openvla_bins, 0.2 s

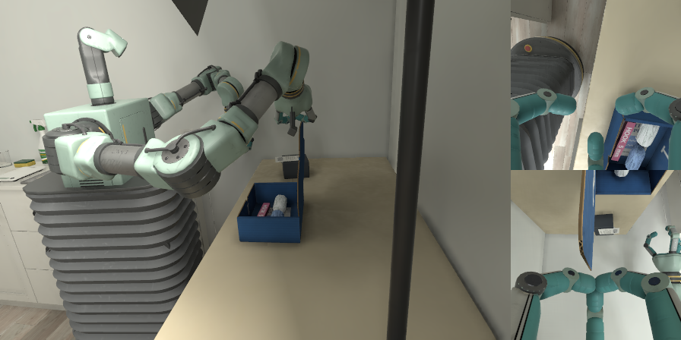R 109 -143 856, 19 27 94, -83 -46 30, 0, tips 0 -9 133, 6 3 134, -6 3 134. L -68 -58 1201, 8 94 32, 86 -23 45, 45, tips 0 31 132, 26 -15 132, -26 -15 132. Base. Camera 1273, -9 -94 -32

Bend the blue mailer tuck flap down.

129 136 131 128 128 128 0 128 128 128 128 128 128 128 128 128 128 128 128 128 128 128 68 128 128 128 128 128 128 128 128 128 128 128 128
